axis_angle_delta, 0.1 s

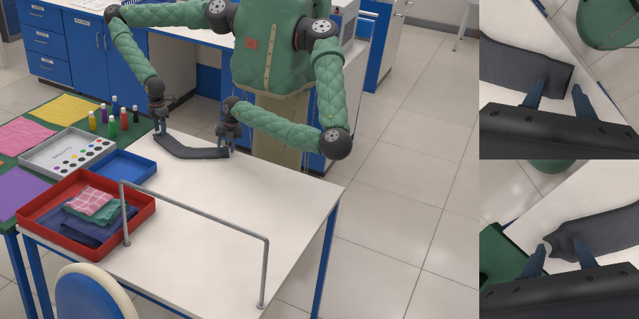R 437 -345 25, 4 11 -99, 37 92 12, 50. L 412 -13 26, 7 -10 -99, -57 81 -12, 48. Base. Camera 2056 918 1242, -74 -39 -56, -49 87 4

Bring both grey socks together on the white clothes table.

right position: 0.0 0.2 -0.1
left position: 0.1 -0.1 -0.1
base: 0.0 0.0 0.0
